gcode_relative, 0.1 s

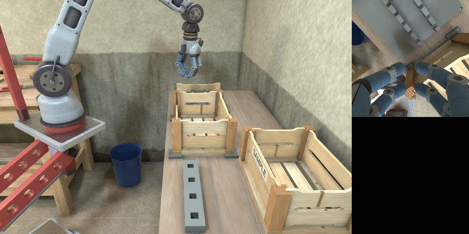R 733 -312 197, 1 7 -100, -8 -99 -7, 14, tips 18 -15 146, 18 15 146, -18 14 147, -18 -14 146. Base. Camera -168 -869 522, 73 51 -46, 57 -82 -1

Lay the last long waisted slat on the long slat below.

G91 G1 X22.5 Y7.9 Z0.5 A0.1 B0.1 C-4.0 S13.4
